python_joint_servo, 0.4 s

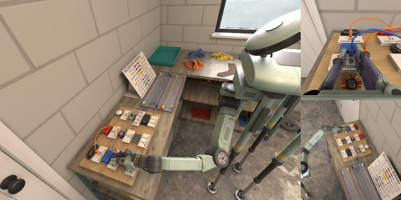R joints -89 62 60 76 89 47 37, 793 503 62, 94 -2 -33, -2 -100 0, 20. Torso joints 582. Base. Camera 439 808 812, 28 -71 -64, -94 -33 -5
arm.servo_j([-1.551, 1.086, 1.045, 1.329, 1.561, 0.813, 0.643])
arm.gripper.move(0.020)
torso.move(0.582)
base.move(0.000, 0.000, 0.000)

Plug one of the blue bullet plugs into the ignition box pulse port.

arm.servo_j([-1.537, 1.103, 1.041, 1.318, 1.560, 0.813, 0.632])
